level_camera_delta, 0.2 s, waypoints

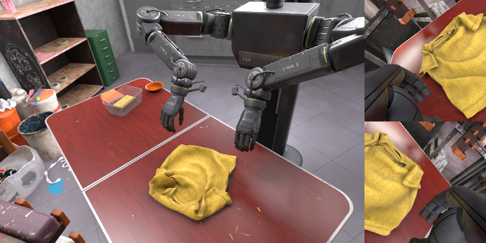R -75 522 664, -1 100 0, -59 -1 -81, 32, tips 13 17 104, 18 62 105, 3 62 105, -10 62 102, -24 64 92. L 141 523 551, 0 100 0, 51 0 86, 32, tips 13 -17 104, 18 -62 105, 3 -62 105, -10 -62 102, -23 -63 92. Base. Camera 619, -6 60 80, 99 10 0

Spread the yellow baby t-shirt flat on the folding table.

R503511487500502500500t500500500i500500500m500500500r500499500l500500500 L487513502500498501499t500500500i500499500m501500499r500499500l500500500
